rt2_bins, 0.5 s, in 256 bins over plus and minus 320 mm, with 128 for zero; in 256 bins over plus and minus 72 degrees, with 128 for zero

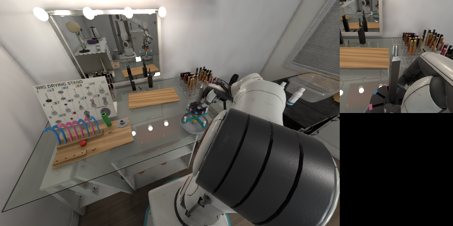R 459 -226 192, 23 44 -87, 90 -43 2, 12, tips 25 43 176, 24 89 179, 9 64 89, -14 61 80, -31 60 72. Base. Camera 18 128 632, 68 -25 -69, -34 -94 0

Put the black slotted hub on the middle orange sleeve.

0 128 128 127 128 128 128 255 128 122 131 127 134 130 128 128 128 128 128 128 128 128 128 128 128 128
